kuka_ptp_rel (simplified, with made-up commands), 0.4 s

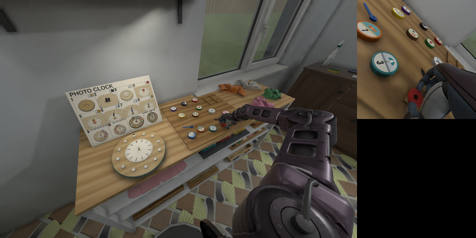R joints 86 82 -119 66 129 -26 -37, 442 -556 13, 0 0 -100, 100 -1 0, 14, tips 14 20 91, 14 57 91, 5 37 60, -8 34 53, -17 33 48. Torso joints 608. Base. Camera 123 -45 556, 64 -37 -67, -50 -87 0

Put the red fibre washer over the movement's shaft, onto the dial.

PTP_REL {A1 5.70, A2 2.83, A3 1.20, A4 3.14, A5 -9.84, A6 -4.91, A7 7.51}
GRIP(0.0)
SET_thumb({thumb_x 0.1, thumb_y 1.1, thumb_z -0.2})
SET_middle({middle_x 0.0, middle_y 0.1, middle_z -3.7})
SET_ring({ring_x 0.0, ring_y 0.0, ring_z -1.4})
SET_little({little_x -0.3, little_y 0.0, little_z -1.9})
